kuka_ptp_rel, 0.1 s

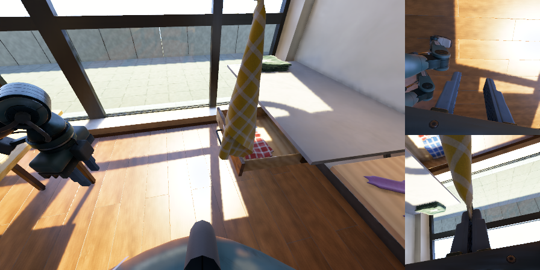R joints 125 31 -76 93 -98 94 -124, 509 -109 1351, 74 7 -67, -10 100 0, 2. L joints 66 73 -58 130 -91 100 144, 347 293 998, 5 0 -100, 100 0 5, 34. Torso joints 403. Base. Head 0 41. Camera 114 0 1339, 75 0 -66, 0 -100 0

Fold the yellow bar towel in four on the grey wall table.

R: PTP_REL {A1 0.02, A2 0.15, A3 0.05, A4 0.14, A5 0.04, A6 0.02, A7 0.02}
R: GRIP(3.1)
L: PTP_REL {A1 0.06, A2 -0.06, A3 0.02, A4 0.12, A5 0.02, A6 0.09, A7 0.16}
SET_base({forward 30.2, left 7.6, turn_left -0.91})
